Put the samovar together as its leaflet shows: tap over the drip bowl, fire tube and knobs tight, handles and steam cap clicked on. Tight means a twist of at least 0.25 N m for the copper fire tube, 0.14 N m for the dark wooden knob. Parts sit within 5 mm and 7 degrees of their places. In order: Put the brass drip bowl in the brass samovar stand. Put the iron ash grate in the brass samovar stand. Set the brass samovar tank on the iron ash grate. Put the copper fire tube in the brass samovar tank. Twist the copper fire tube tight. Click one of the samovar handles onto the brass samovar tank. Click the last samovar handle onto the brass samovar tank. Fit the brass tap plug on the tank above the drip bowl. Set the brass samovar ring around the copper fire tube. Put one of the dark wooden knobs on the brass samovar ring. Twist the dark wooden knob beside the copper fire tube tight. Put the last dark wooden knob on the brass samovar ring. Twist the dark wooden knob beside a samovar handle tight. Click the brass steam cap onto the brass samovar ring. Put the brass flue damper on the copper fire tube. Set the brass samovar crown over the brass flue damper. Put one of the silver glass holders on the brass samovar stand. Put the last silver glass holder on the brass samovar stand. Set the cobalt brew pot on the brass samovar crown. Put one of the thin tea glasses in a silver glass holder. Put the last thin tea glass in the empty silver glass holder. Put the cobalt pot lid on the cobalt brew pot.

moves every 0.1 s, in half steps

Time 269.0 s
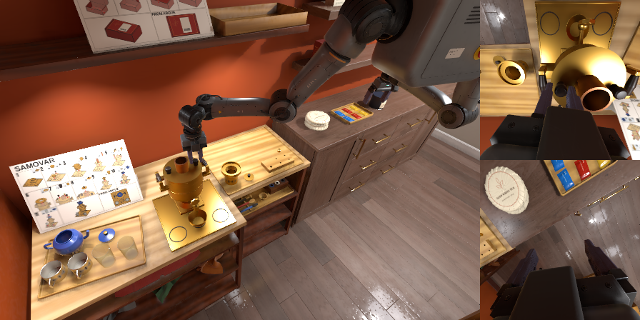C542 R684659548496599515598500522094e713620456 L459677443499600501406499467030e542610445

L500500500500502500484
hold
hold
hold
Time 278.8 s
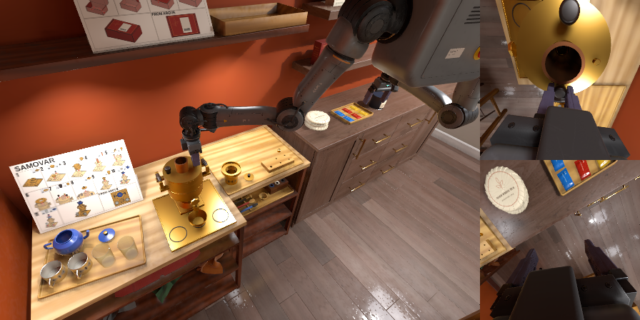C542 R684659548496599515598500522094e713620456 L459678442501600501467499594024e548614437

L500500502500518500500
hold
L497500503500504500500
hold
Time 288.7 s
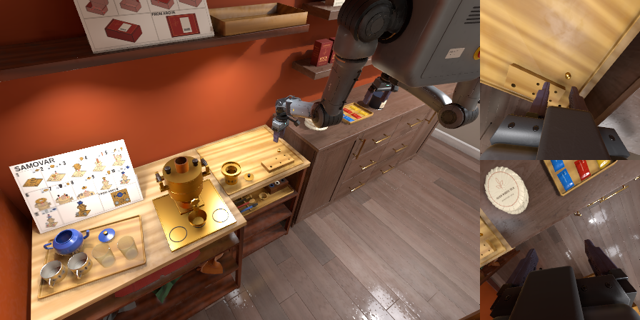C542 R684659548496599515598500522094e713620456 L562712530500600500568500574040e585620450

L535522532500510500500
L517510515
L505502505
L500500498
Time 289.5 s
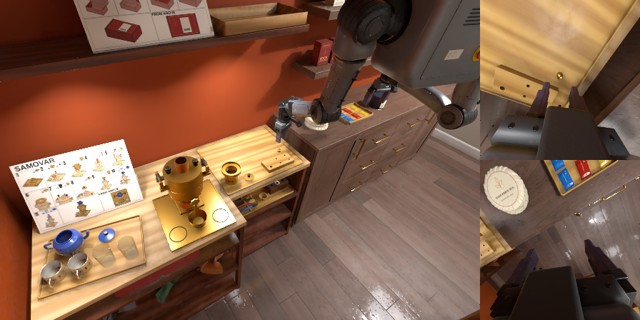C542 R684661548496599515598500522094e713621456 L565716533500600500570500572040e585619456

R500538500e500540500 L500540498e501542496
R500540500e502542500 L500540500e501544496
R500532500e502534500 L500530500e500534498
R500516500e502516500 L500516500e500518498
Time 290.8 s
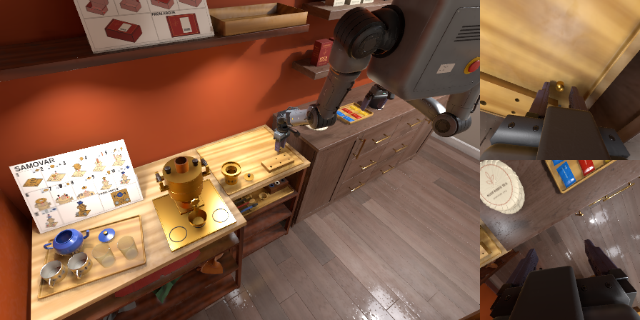C542 R684669548496599515598500522094e713630456 L566733533500600500570500572040e584627461

L500522500
L500512500
hold
hold
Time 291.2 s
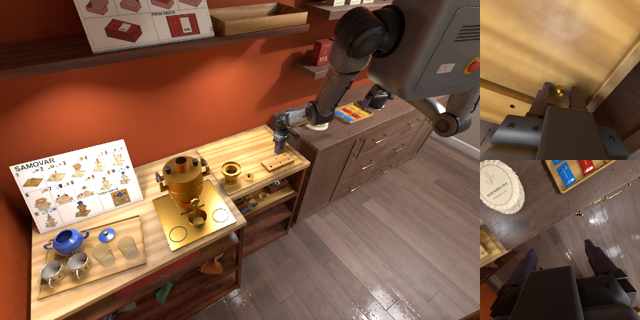C542 R684669548496599515598500522094e713630456 L566736533500600500570500571040e583626463

hold
L500500498500500498468
hold
L500500500
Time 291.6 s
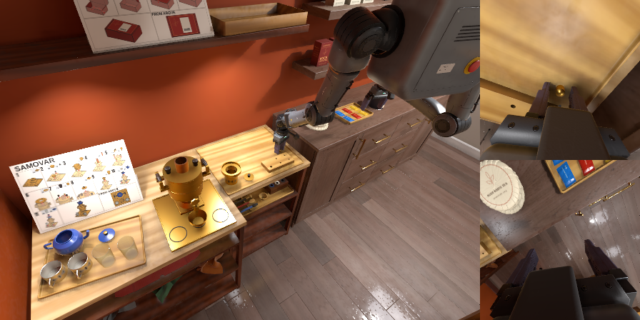C542 R684669548496599515598500522094e713630456 L566736533501600500570499572039e583626463

hold
hold
hold
hold
hold
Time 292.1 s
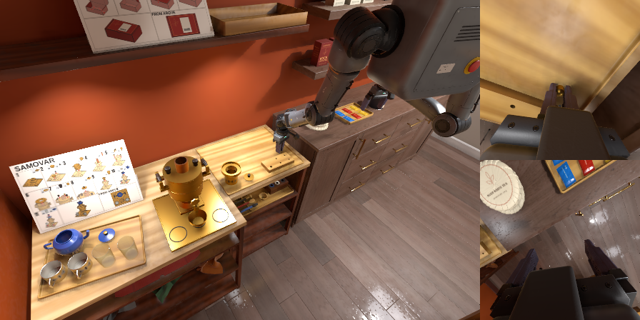C542 R684669548496599515598500522094e713630456 L566736533501600500570499571017e583626463

L498482500
L494464499
L474456487500498502500
L448452479
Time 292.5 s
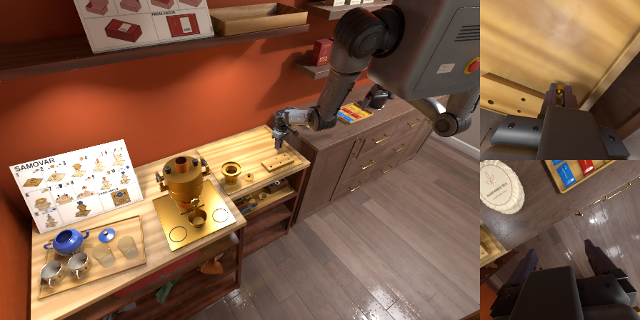C542 R684669548496599515598500522094e713630456 L562728531500600500569500572017e584628457

L427452469500496500500
L414452464
L407456460500496500500
L406460462500496500500
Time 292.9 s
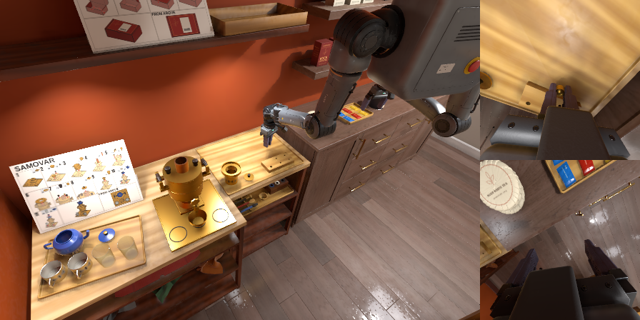C542 R684669548496599515598500522094e713630456 L545718525500600501568499574017e581630448

L407462460500496500500
L407460460500494500500
L407460458
L407460458498496500500
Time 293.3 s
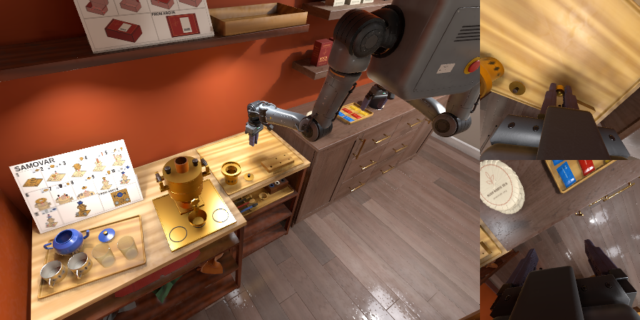C542 R684669548496599515598500522094e713630456 L522708514500600501565499576017e576631445

L408462456498496500500
L408460454500496500500
L413460451500496500500
L414460448500494502500
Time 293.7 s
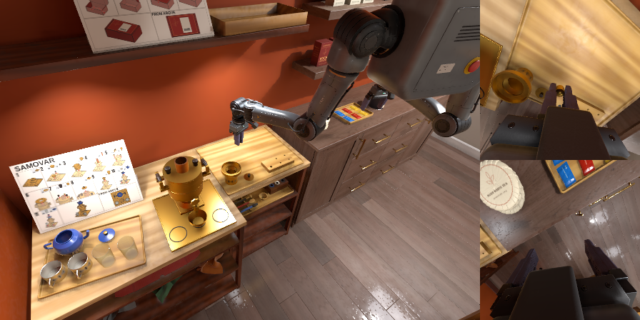C542 R684669548496599515598500522094e713630456 L502700504501600501562499578017e570630445

L415460444
L418460442500496500500
L418460440500496500500
L420460439498496500500
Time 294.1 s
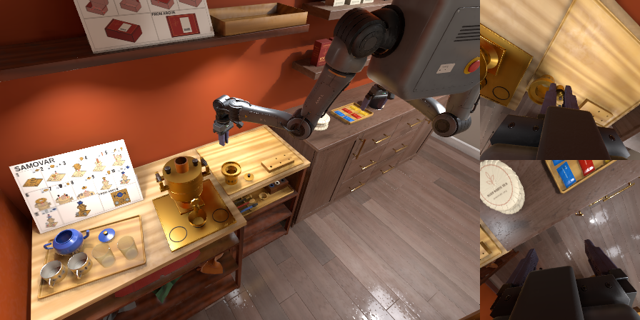C542 R684669548496599515598500522094e713630456 L484691491500600501560499580017e563628445

L423460435498496500500
L424460434500496500500
L426460432500496500500
L427460430500494500500
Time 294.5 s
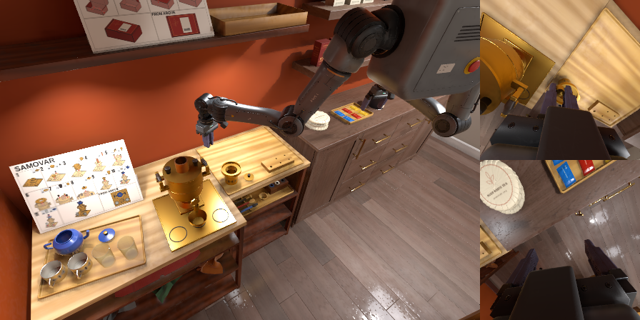C542 R684669548496599515598500522094e713630456 L467682476501600501557499582017e553625445

L427460428
L429462429500496502500
L427464428498496501500
L427468428498496500500
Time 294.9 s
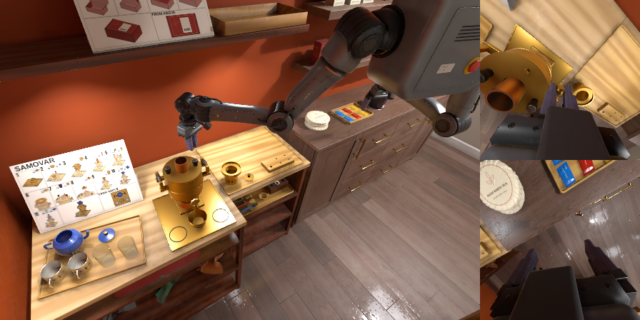C542 R684669548496599515598500522094e713630456 L451674460501600500554500584017e541620442

L433480432500496500500
L441494440500496502500
L461512459
L480522481500498500500
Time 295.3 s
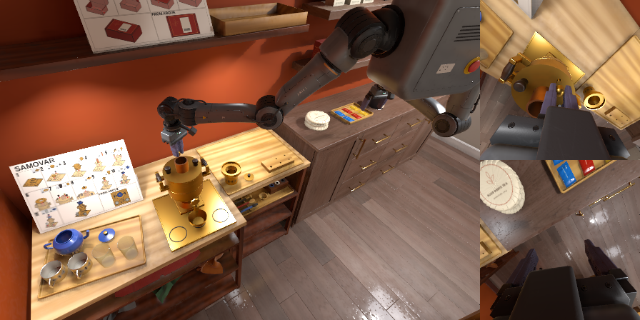C542 R683669548496599515598500522094e713630456 L440673449500600500553500585017e530613438

L495518495
L499506498
hold
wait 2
L500504502
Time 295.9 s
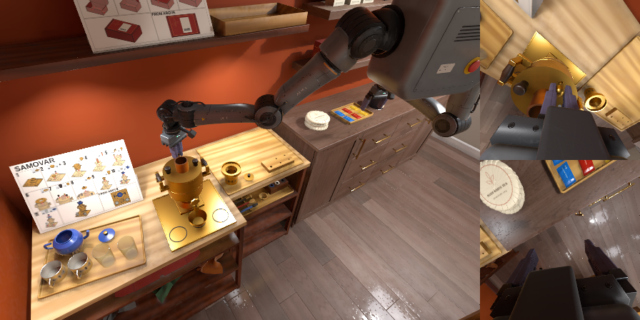C542 R684669548496599515598500522094e713630456 L439675448501600500552499585017e528612437

L499508504
L501508504
L501510502
L502510500
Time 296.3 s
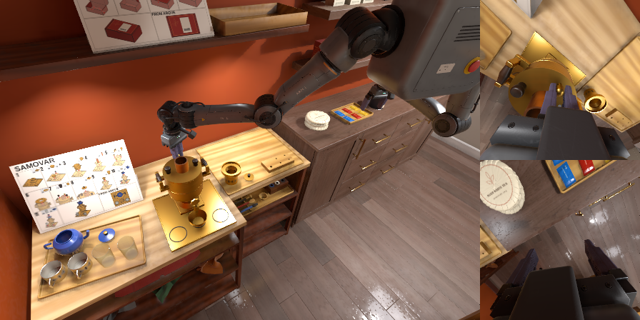C542 R684669548496599515598500522094e713630456 L439677449501600500552499585017e528611437

L500510500
L498510500
L500508500
L500508500
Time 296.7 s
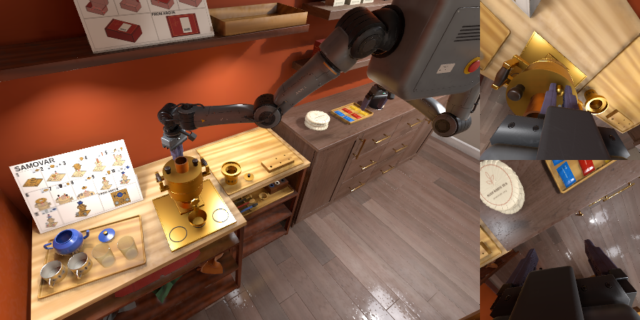C542 R684669548496599515598500522094e713630456 L439679449501600500552499585017e528611437

L500510500
hold
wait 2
L502508500
L502512500
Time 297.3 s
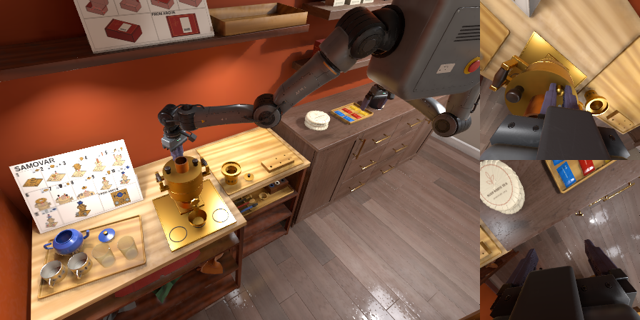C542 R684669548496599515598500522094e713630456 L439680449501600500552499585017e528611437

L502514500
L500516500
L500516500
L502512499
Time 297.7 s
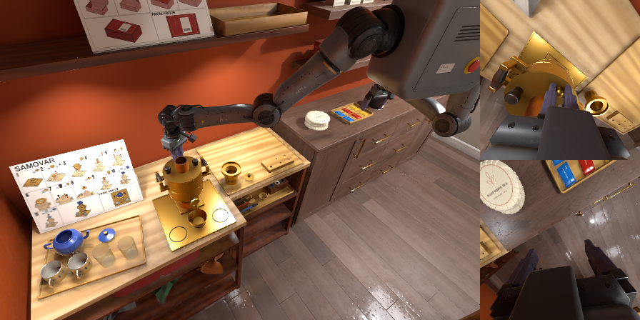C542 R683669548496599515598500522094e713630456 L439681449501600500552499585017e527610437

L502504499
L502496499
L502494499
L500492500
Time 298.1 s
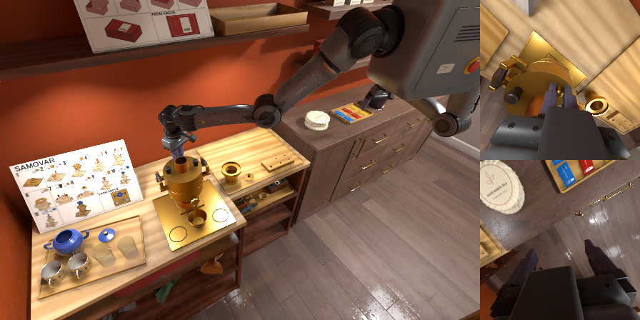C542 R684669548496599515598500522094e713630456 L440681449501600501552499585017e528611437

hold
hold
hold
L494498499500492500500
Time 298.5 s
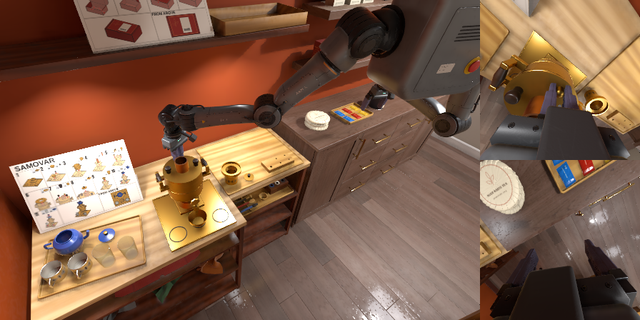C542 R684669548496599515598500522094e713630456 L440681449501600501551499586017e528611437

L493498496500486500500
L495498497
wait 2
L500498500500500500510
L500498500500500500509
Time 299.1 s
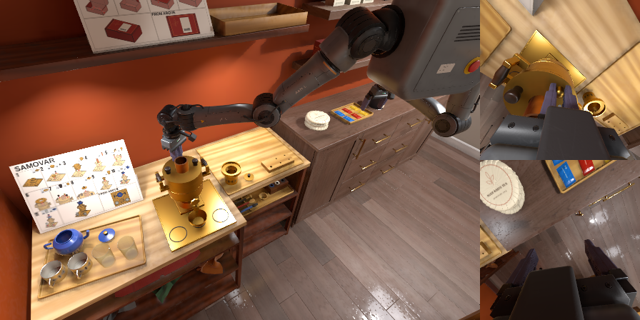C542 R684669548496599515598500522094e713630456 L439681448501600501547499588017e527610437

hold
hold
hold
L500502500
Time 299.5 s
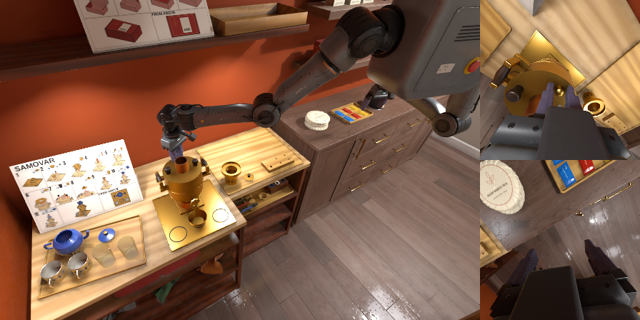C542 R684669548496599515598500522094e713630456 L439680448501600501547499588026e527610437

hold
hold
R500498500 L500498500
R500490500e500490500 L500490500e500492500
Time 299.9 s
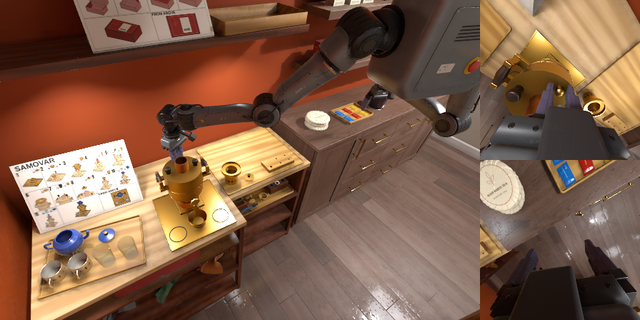C542 R684668548496599515598500522094e713630456 L439680448501600501547499588026e527610437

R500476500e500474500 L500476500e500476500
R500462500e500462500 L500462500e500462500
R500450500e501458502 L500452500e502460499
R500450500e503460503 L500452500e502462499
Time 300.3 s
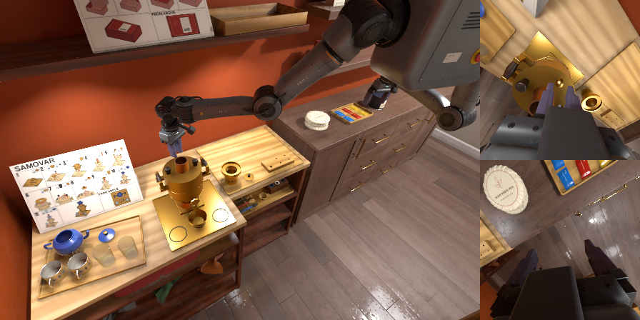C542 R684659548496599515598500522094e713623456 L439671448501600501547499588026e527603437

R500456502e501462502 L500458500e502462500
R500462500e500460500 L500462500e500462500
R500462500e500460500 L500460500e500460500
R500468500e497460497 L500466500e500460500
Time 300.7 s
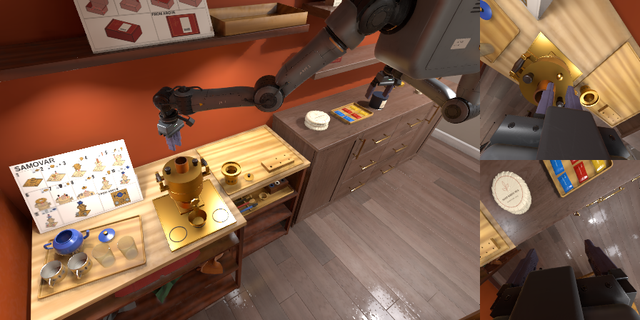C542 R684651548496599515598500522094e713614457 L439663448501600501547499588026e527595437

R500480500e493466494 L500480500e498464500
hold
hold
hold
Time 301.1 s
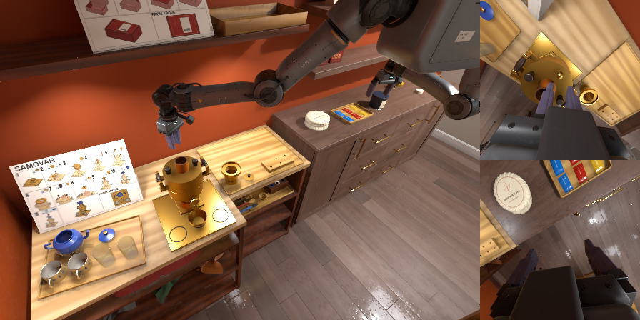C542 R684649548496599515598500522094e712610456 L439661448501600501547499588026e527590437

hold
hold
L521502507500498500500
L546504516500496500500
L572512526500496500500
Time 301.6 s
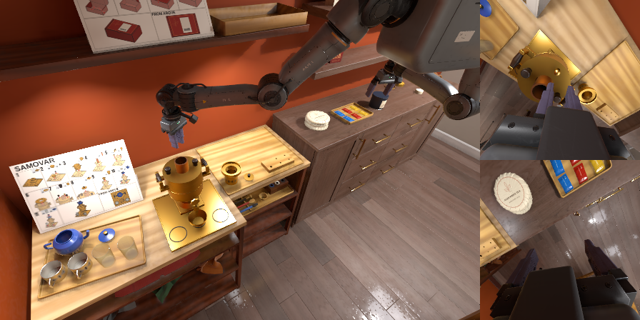C542 R684649548496599515598500522094e713610456 L443661450501600501545499589026e532594438

L585516532500494500500
L593526533500494500500
L593532532500494500500
L591538531500494498500
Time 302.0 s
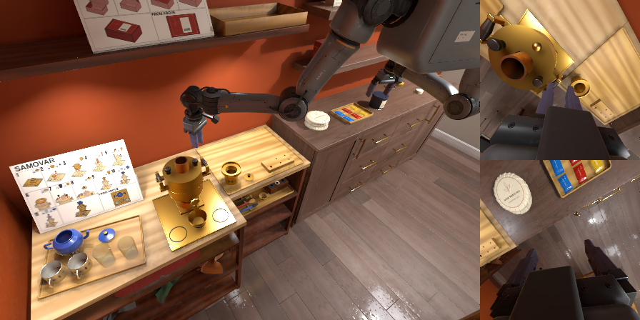C542 R684649548496599515598500522094e713610456 L463666457500600501542499591026e552605439

L589542533500494498500
L587546532500494500500
L585550530500494500500
L583552529500494500500
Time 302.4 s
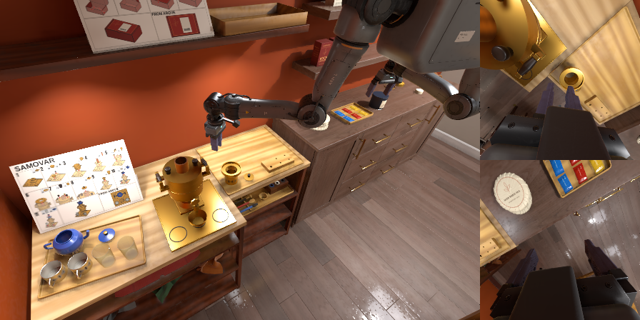C542 R684649548496599515598500522094e713610456 L482676464500600501537499593026e568610437

L579554530500494500500
L580556528500494500500
L580558528500494500500
L578562528500494500500
